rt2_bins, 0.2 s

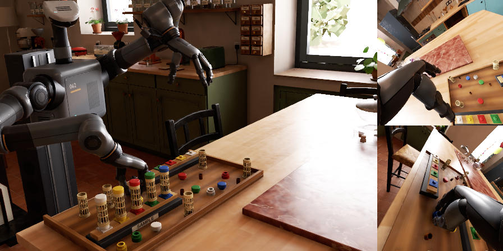R 493 -303 32, 0 0 -100, 65 76 0, 17, tips 17 30 123, 25 63 125, 6 62 124, -13 40 67. L 599 -98 321, 0 0 -100, -100 0 0, 96, tips 17 13 122, 29 -106 123, 6 -107 125, -18 -107 121. Camera 1048 -1196 549, -37 88 -30, 93 37 -4

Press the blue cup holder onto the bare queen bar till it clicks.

0 128 128 128 128 128 128 217 128 125 128 128 130 128 128 125 128 128 128 128 128 128 128 128 128 128 0 128 128 128 128 128 128 128 128 128 128 128 128
